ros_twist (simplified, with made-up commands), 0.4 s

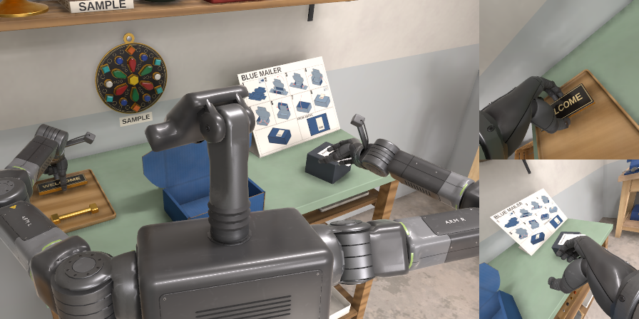R 514 -392 968, 60 56 -57, 68 -73 -1, 50, tips 15 14 124, 21 79 125, 4 79 125, -13 80 121, -28 81 109. L 741 364 827, 0 0 -100, -96 -29 0, 44, tips 15 -15 124, 24 -74 125, 6 -74 125, -10 -41 62, -21 -40 56. Base. Camera -454 127 1569, 83 -22 -51, -24 -97 4

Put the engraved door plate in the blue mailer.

right_twist: {linear: {x: -0.001, y: 0.000, z: 0.001}, angular: {x: 0.00, y: 0.00, z: 0.00}}
right_gripper: {position: 0.050}
right_thumb: {thumb_x: 0.000, thumb_y: 0.000, thumb_z: 0.000}
right_index: {index_x: 0.000, index_y: 0.000, index_z: 0.000}
right_middle: {middle_x: 0.000, middle_y: 0.000, middle_z: 0.000}
right_ring: {ring_x: 0.000, ring_y: 0.000, ring_z: 0.000}
right_little: {little_x: 0.000, little_y: 0.000, little_z: 0.000}
left_twist: {linear: {x: -0.047, y: -0.030, z: 0.176}, angular: {x: 0.00, y: 0.01, z: 0.00}}
left_gripper: {position: 0.030}
left_thumb: {thumb_x: 0.000, thumb_y: 0.000, thumb_z: 0.000}
left_index: {index_x: 0.000, index_y: 0.000, index_z: 0.000}
left_middle: {middle_x: 0.000, middle_y: 0.000, middle_z: 0.000}
left_ring: {ring_x: 0.000, ring_y: -0.001, ring_z: -0.008}
left_little: {little_x: -0.001, little_y: 0.000, little_z: -0.006}
cmd_vel: {linear: {x: 0.000, y: 0.000}, angular: {z: 0.000}}
